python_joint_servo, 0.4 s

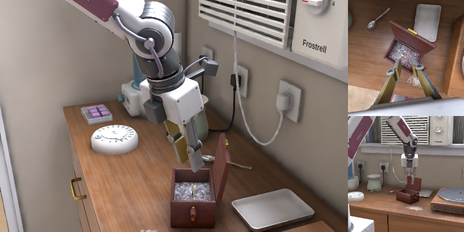R joints 11 35 92 17 39 -43, 642 -74 141, 30 13 -95, 34 -94 -2, 28. Camera 374 -711 527, 32 86 -40, 94 -35 0
arm.servo_j([0.200, 0.617, 1.600, 0.301, 0.674, -0.757])
arm.gripper.move(0.028)

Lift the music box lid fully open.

arm.servo_j([0.264, 0.654, 1.601, 0.445, 0.753, -1.287])
arm.gripper.move(0.025)
